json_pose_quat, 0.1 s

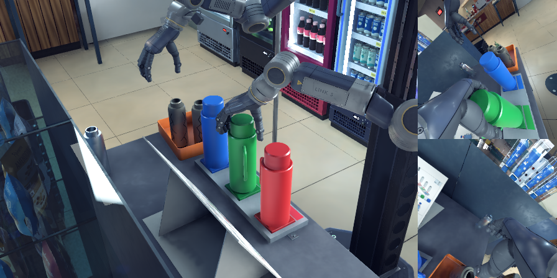R 567 -325 303, 0 0 -100, 100 2 0, 79, tips 15 0 124, 21 94 125, 4 93 125, -12 94 122, -28 94 107. L 462 -39 217, 0 1 -100, -48 87 1, 86, tips 15 4 125, 21 -98 125, 3 -97 125, -13 -98 122, -28 -97 106. Base. Camera 955 801 844, -35 -75 -55, -89 45 -6
{"right": {"position": [0.567, -0.325, 0.303], "rotation": [0.000, 0.698, 0.716, 0.001], "gripper": 0.079, "thumb": [0.015, 0.000, 0.124], "index": [0.021, 0.094, 0.125], "middle": [0.004, 0.093, 0.125], "ring": [-0.012, 0.094, 0.122], "little": [-0.028, 0.094, 0.107]}, "left": {"position": [0.462, -0.039, 0.217], "rotation": [0.003, -0.250, 0.968, 0.005], "gripper": 0.086, "thumb": [0.015, 0.004, 0.125], "index": [0.021, -0.098, 0.125], "middle": [0.003, -0.097, 0.125], "ring": [-0.013, -0.098, 0.122], "little": [-0.028, -0.097, 0.106]}, "base": [0.000, 0.000, 0.000]}

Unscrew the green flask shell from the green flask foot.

{"right": {"index": [0.022, 0.094, 0.125], "little": [-0.028, 0.095, 0.108]}, "left": {"position": [0.463, -0.039, 0.217], "rotation": [-0.002, -0.048, 0.999, 0.002], "middle": [0.004, -0.098, 0.125], "little": [-0.028, -0.098, 0.106]}}
